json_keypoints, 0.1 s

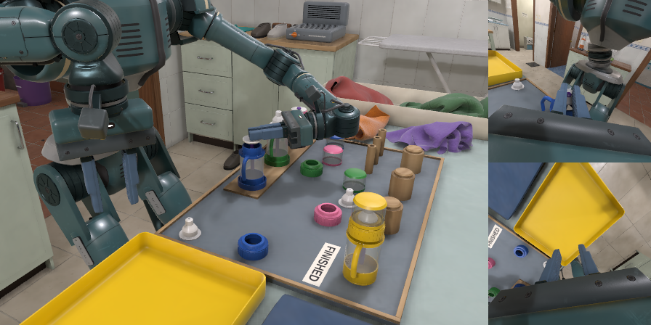R 381 -384 1015, 0 0 -100, -56 -83 0, 34. L 355 58 942, -82 -56 -10, -57 82 0, 11. Base. Camera 755 -716 1291, -43 79 -43, 88 48 0
{"right": {"points": [381.3, -384.7, 1135.1, 396.0, -362.0, 1015.1, 365.6, -406.6, 1015.1]}, "left": {"points": [453.7, 125.2, 954.3, 346.6, 70.3, 942.4, 364.1, 44.8, 942.3]}, "base": [0.0, 0.0, 0.000]}

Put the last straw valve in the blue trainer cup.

{"left": {"points": [454.1, 125.6, 950.8, 348.2, 68.8, 938.9, 363.3, 46.9, 938.8]}, "base": [-0.1, 0.1, 0.000]}
